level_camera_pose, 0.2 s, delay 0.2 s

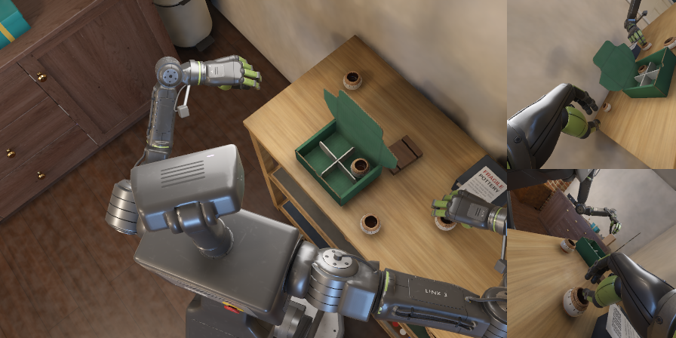R 287 1387 412, -34 89 31, -84 -44 33, 17, tips 15 31 124, 24 63 125, 6 63 125, -10 40 66, -21 39 60. L -183 1258 748, 51 84 20, -86 50 10, 16, tips 15 -31 124, 24 -62 125, 6 -62 125, -10 -40 66, -21 -39 60. Base. Camera 1450, -13 92 37, 99 14 0
R572847353466589531416456533017t500500500i500500500m500500500r500500500l500500500 L454814437551584520414550510016t500500500i500500500m500500500r500500500l500500500 B500500500

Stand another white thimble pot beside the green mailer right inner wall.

R570852353466589531416456533017l501500499 L454814437551584520414550509016
